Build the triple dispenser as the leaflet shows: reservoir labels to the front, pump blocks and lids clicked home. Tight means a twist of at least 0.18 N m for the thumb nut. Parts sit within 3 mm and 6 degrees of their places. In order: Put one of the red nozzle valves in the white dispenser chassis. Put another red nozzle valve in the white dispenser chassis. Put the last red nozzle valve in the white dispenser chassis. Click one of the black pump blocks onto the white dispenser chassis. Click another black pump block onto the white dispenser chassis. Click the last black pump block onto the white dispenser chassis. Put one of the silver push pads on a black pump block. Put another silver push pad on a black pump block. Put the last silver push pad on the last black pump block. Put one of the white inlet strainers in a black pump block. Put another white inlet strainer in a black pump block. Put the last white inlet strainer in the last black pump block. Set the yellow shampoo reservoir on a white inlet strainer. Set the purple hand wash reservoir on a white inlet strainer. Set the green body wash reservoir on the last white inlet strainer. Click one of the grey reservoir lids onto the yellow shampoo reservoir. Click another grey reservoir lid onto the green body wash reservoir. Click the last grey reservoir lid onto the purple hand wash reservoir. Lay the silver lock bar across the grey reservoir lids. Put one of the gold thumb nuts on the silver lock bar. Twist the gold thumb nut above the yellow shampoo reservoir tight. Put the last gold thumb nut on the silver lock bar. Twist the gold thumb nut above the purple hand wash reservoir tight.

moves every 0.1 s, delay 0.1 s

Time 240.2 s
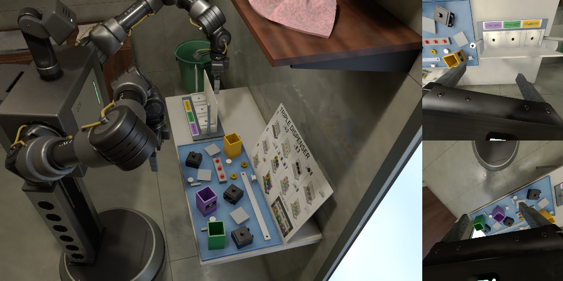C545 R459697429500600500505500600110e457615368 L508709540500600500505500600110e460624575

hold
R500501496500505500500e497498497
R500504491500512500494e493494492
R500505487500516500500e492495489
R500505486500517499497e494499488
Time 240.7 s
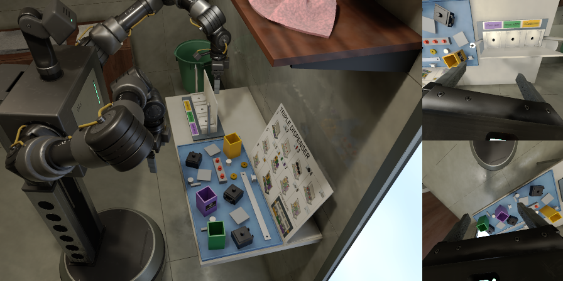C545 R460698427500600500513500599104e456614367 L508709540500600500505500600110e460624575

R500506485500519499500e496504486
R500507484500521500494e497505485
R500508480500525500500e491499484
R500510476500531499494e488497482
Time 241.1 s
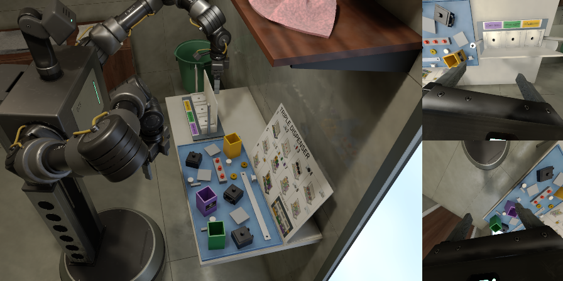C545 R459700420500600500543500590095e454615361 L508709540500600500505500600110e460624575

R500511473499535499500e490502480
R499512471499536500494e492507478
R500512471499536500500
R500511472499536499495
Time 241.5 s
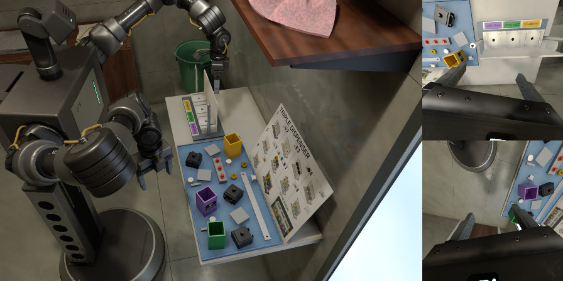C545 R459705411501600499577500564083e450615353 L508709540500600500505500600110e460624575

R500511473499536499500
R500511473499536500494e490509479
R500512472499536500500e488506481
R500511472499535500494e487506481
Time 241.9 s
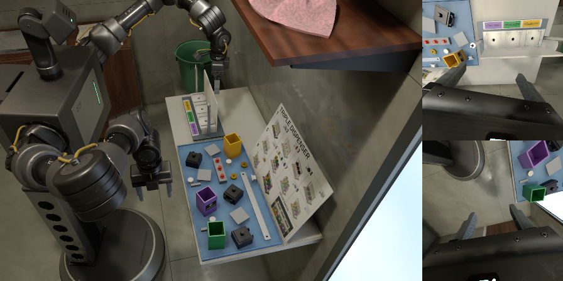C545 R459710397500600497600500510072e446620344 L508709540500600500505500600110e460624575

R500511472499535500500e488510480
R501512472499536500494e488513479
R500512472499536500500e488514480
R500512472499536500494e487514480
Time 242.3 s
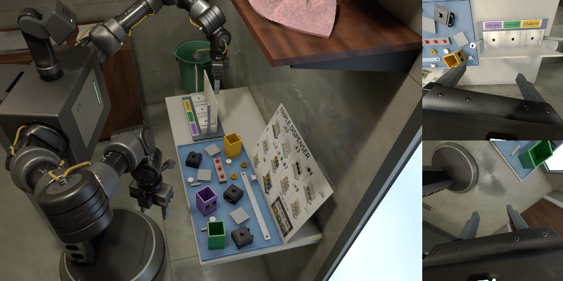C545 R459715386498600496591500459060e441624336 L508709540500600500505500600110e460624575

R500511472499536500500
R500511472499536501495
R500511472499536501500
R500512472499536500494
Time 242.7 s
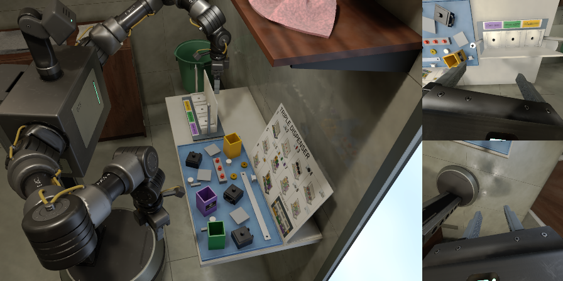C545 R459720374495600497559501419049e435630327 L508709540500600500505500600110e460624575

R500512472499536500500e483514483
R500512472499536501494e483513484
R500511472500535501500e482514485
R500511472500536501494
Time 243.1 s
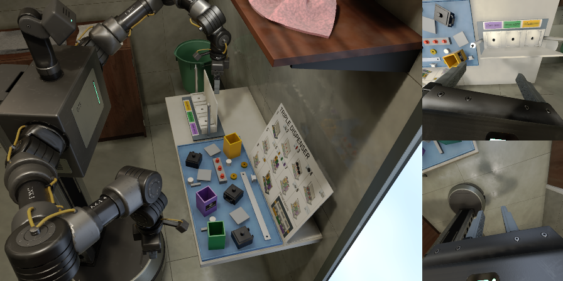C545 R459725363493600499510500401037e428637320 L508709540500600500505500600110e460624575

R500512472500536500500
R500512472500536500497
R500510475500532501500
R500508479499527501500
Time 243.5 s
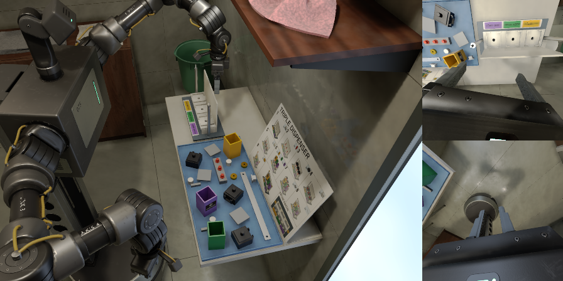C545 R459730351493600504460501409028e419644313 L508709540500600500505500600110e460624575

R500507483499522500500
R500506485500519500494
R500506486500518500500e491504496
R500506486500518500500
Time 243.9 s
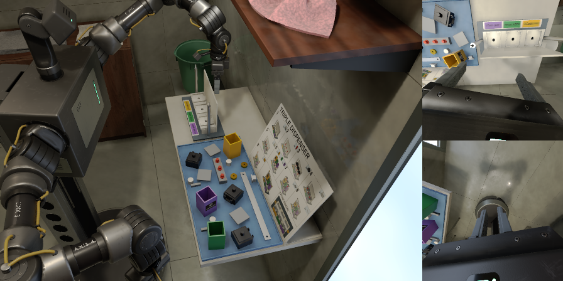C545 R459732345494600506435500424022e414649310 L508709540500600500505500600110e460624575

R500504490500513500500
R500502495500506500500
hold
hold
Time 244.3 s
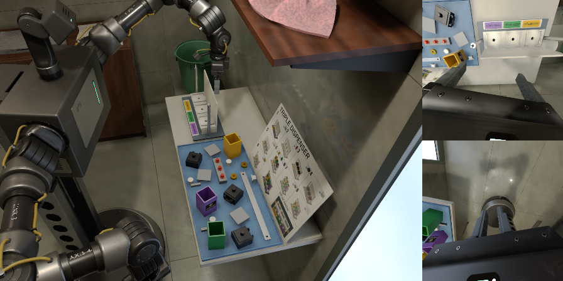C545 R459734340494600507422500437022e411650309 L508709539500600500505500600110e460624575

R500499501500500500500
hold
R500500500 B500500499
B500500490
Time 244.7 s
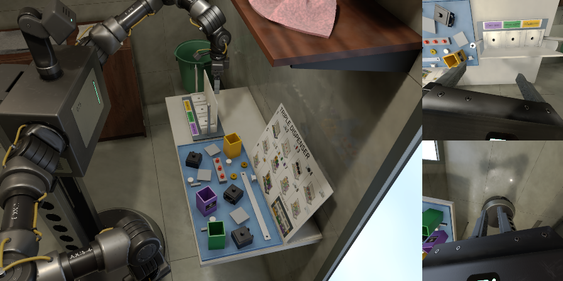C545 R459734340494600507422500437022e411650309 L508709540500600500505500600110e460624575

B500500474
R499500499 L500499498 B500500456
R498501497 B500500442
R498501497 B500500434
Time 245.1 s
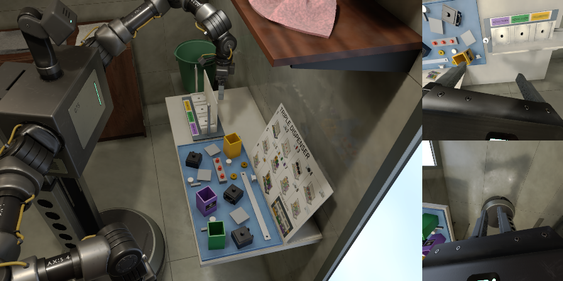C545 R448734333495600507417500444022e401650306 L515709527500600500514500599110e468624569

L500500498 B500500430
B500500433
B500500440
L500500502 B500500452
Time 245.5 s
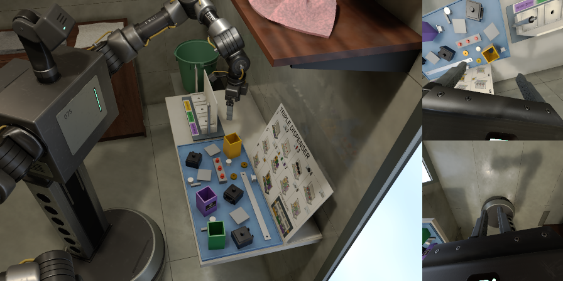C545 R420734320497600508408500461022e369650303 L524709496500600500533500594110e487624547

B500500468
L500500502 B499500485
R502499502 L500500503 B492500496
B481500501
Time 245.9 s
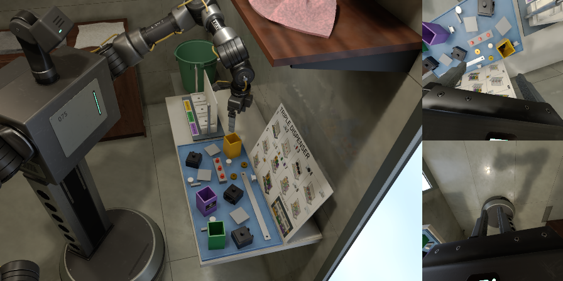C545 R408734316498600509405500469022e352650304 L526709484500600500540500591110e494624535

L498499503 B474500502
B478500501
B490500501
B498500505
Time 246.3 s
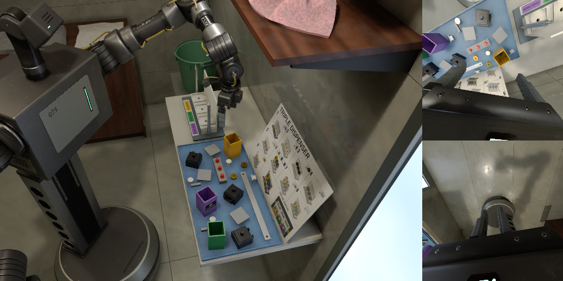C545 R399733321498600508405500469022e345650308 L516708489501600500540500592110e486624539

B501500512
B501500520
R500498502 L498499503 B501500528
L495497504 B500500535
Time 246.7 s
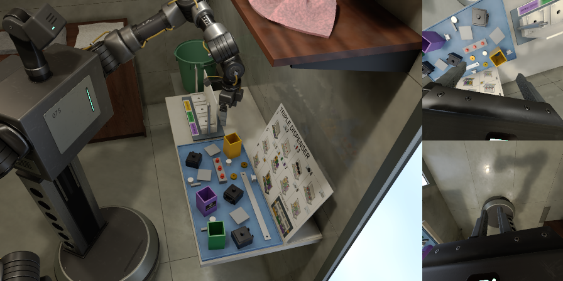C545 R408735321497600508406500465022e350650307 L518710494499600500536500593110e484624543

B499500541
L501501500 B500500547
B500500554
L501501501 B500500559
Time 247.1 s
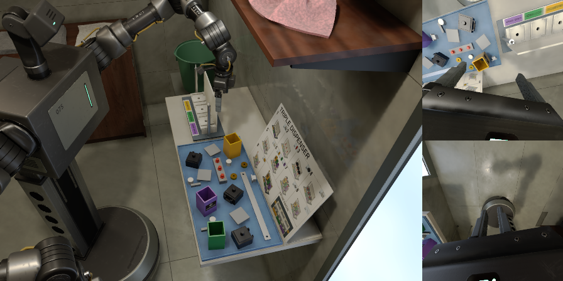C545 R425734329496600508411500454022e368650307 L512709514500600500524500597110e474624557

R500499502 B500500564
B500500569
L499499501 B500500573
B500500578
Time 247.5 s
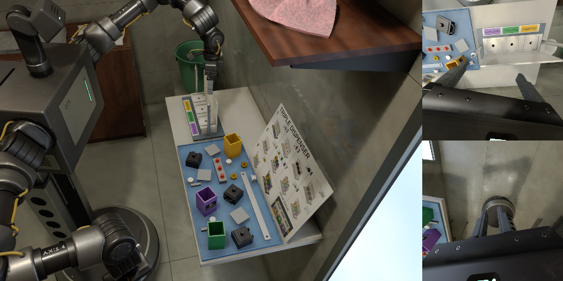C545 R450734344495600507422500437022e398650311 L500709543500600500505500600110e456624576

B500500580
R500500501 L500500501 B500500583
B500500586
B500500587
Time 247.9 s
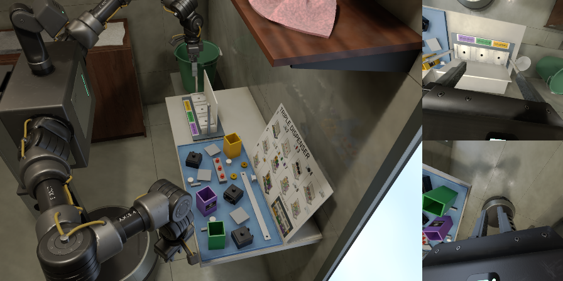C545 R478734369493600505439500421022e433650324 L479709573500600500482500598110e428624595

B500500587
L499500500 B500500587
B500500587
B500500585
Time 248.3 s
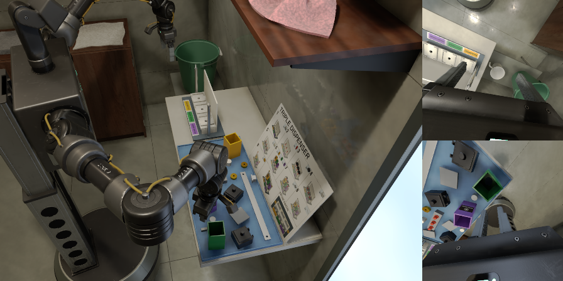C545 R497734397492600504458500409022e468650347 L452709597500600500460500592110e393624608

B500500583
B500500581
B500500578
B500500575
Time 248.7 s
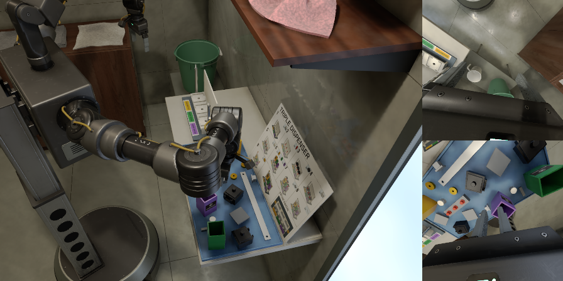C545 R511734436491600501484500401022e493650377 L414709617500600500437500578110e358624612

B500500570
B500500565
R500500499 L501499499 B500500560
B500500555
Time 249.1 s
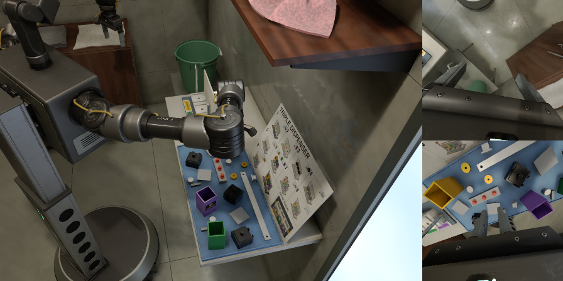C545 R514734467491600500504500400022e509650406 L382709625500600500423500563110e328624608

B500500549
B500500543
R500500499 L500500500 B500500535
L501500500 B500500528
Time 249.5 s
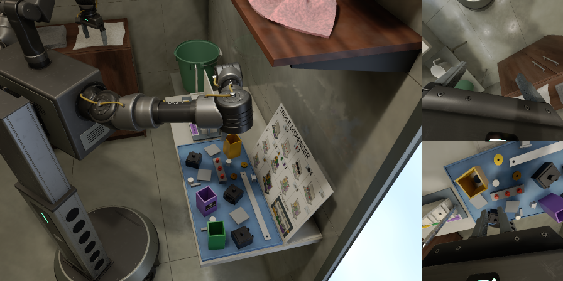C545 R512734488491600498518500402022e517650429 L361709626500600500415500552110e308624602

B500500521
R501500499 B500500513
R501500498 L501500499 B500500506
hold
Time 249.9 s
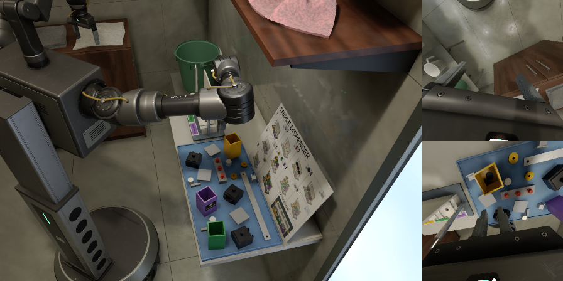C545 R511734496492600498523500403022e519650439 L352709626500600500412500547110e300624598

hold
hold
hold
hold
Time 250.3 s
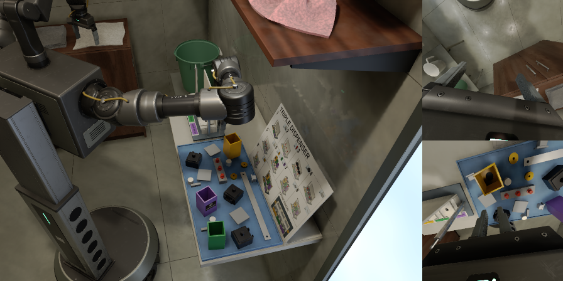C545 R511734496491600498524500403022e519650439 L353709626500600500412500547110e299624598

L500499500
Re500498501 L500497500e500497500
R500501500e501496501 L500493500e500494500
Re501494502 L500491500e500491500
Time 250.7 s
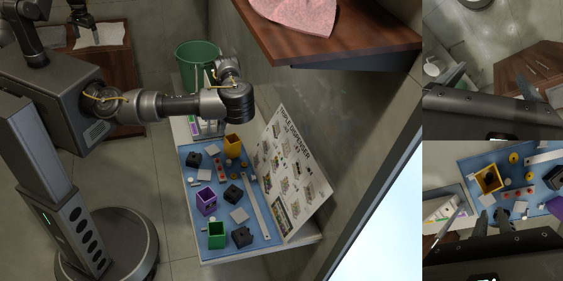C545 R511734496491600498523500403022e519650439 L353708626500600500412500547110e299624598

Re501493502 L500489500e500489500
Re501491502 L500487500e500486500
Re501489503 L500484500e500484500
Re501488503 L499482499e500482500
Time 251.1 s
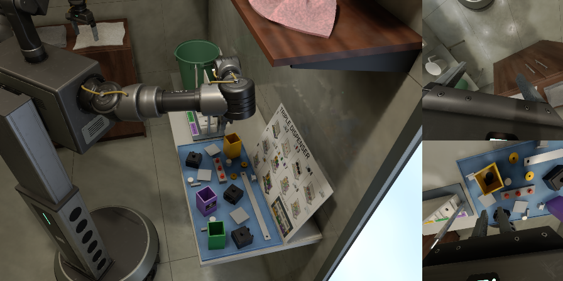C545 R511734496491600498524500403022e519647440 L353703626500600500412500547110e300619598

Re501488504 L500480499e499481500
Re501487504 L500479500e500480500
Re501487504 L500479500e500479500
Re501487505 L499478500e500478500
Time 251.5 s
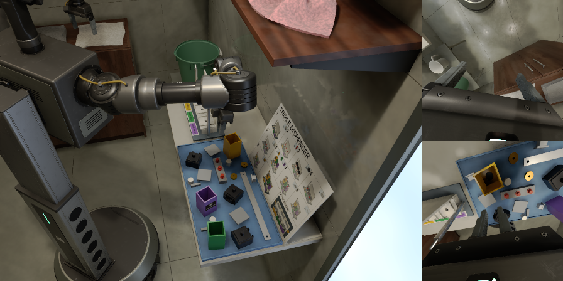C545 R511734496491600498524500403022e520642441 L353695626500600500412500547110e299611598

R500500500e501486506 L500477500e500477500
Re501485506 L500477500e500478500
Re501486506 L500478500e500478500
Re501486506 L500478500e500478500
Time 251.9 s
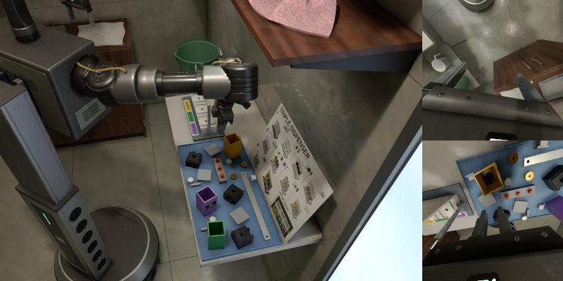C545 R511735495491600498524500403022e521636444 L353685626500600500412500547110e299602598

R500499500e501486507 L500479500e500479500
Re501487507 L500481500e500480500
Re501488507 L499483500e500481501
Re501489506 L499485500e500483501
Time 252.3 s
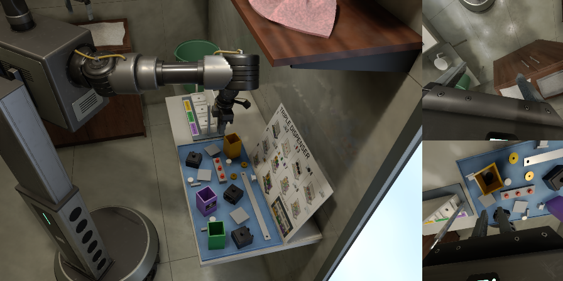C545 R511734496491600498523500403022e521630447 L353678626500600500412500547110e299593598

Re500491505 L500486500e500486500
Re500494503 L500489500e500489500
R500499500 L500491500e500492500
L500494500e500495500
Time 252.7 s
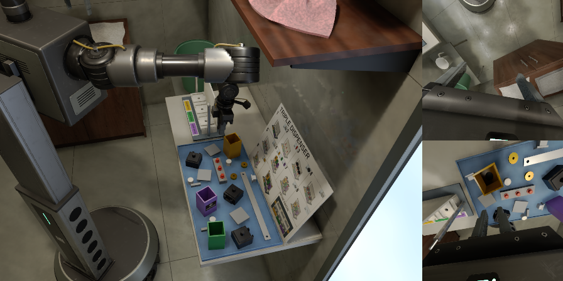C545 R511734496491600498523500403022e521627449 L353672626500600500412500547110e299587598

Le500498500
hold
R500499500
hold
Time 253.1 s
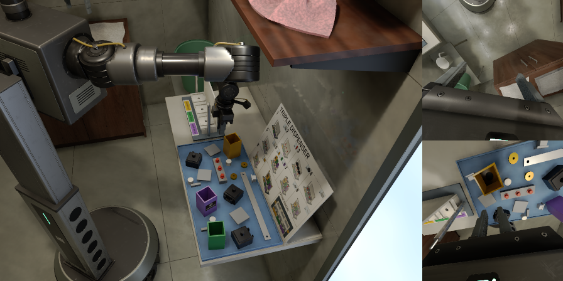C545 R511734495491600498523500403022e521626450 L353671626500600500412500547110e299586598

hold
R499503495500500499500
R498507489501500497500e500509488
R497511483502500494500e499515479 Le499500500
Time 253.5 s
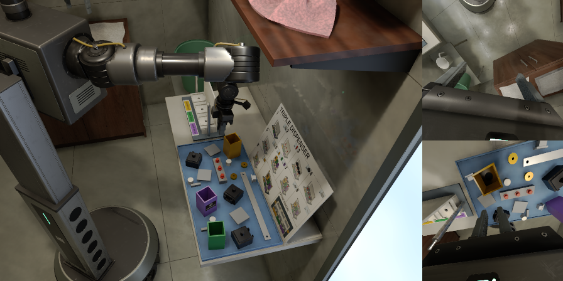C545 R511735495492600498524500403022e521626449 L353671626500600500412500547110e299586598

R496513480502501491500e498517477
R497521483503501487500e498519486
R498529489504501485500e498523495
R498532490504500484500e498526497
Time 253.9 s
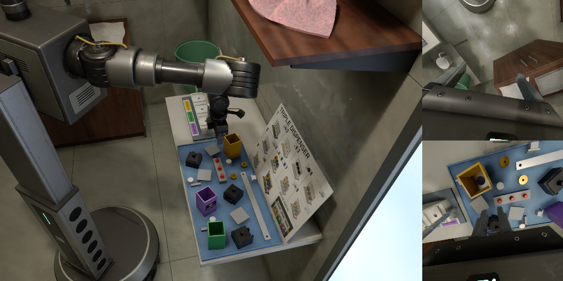C545 R510743487507600501523500403022e521633442 L353671625500600500412500547110e299586598

R498530488504500485500
R498527488503500488500
R498524490502501492500
R498518494501500495500e497517498
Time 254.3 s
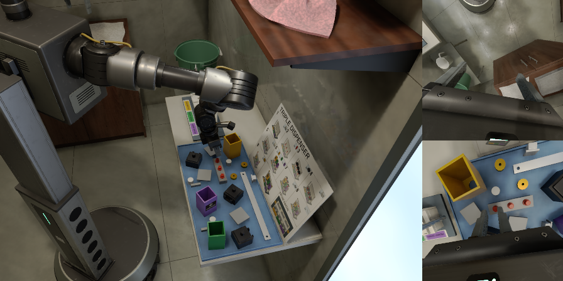C545 R509754484525597505522500403022e520642442 L353671626500600500412500547110e299586598

R499512498501500498500e498511496
R500506499e498506497
Re500501499
hold
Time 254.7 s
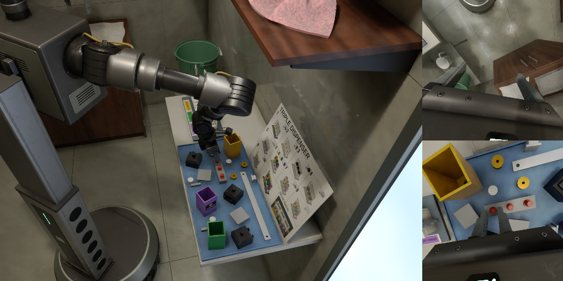C545 R509759482529596506522500402022e519647442 L353671626500600500412500547110e299586598

hold
hold
hold
R500505500
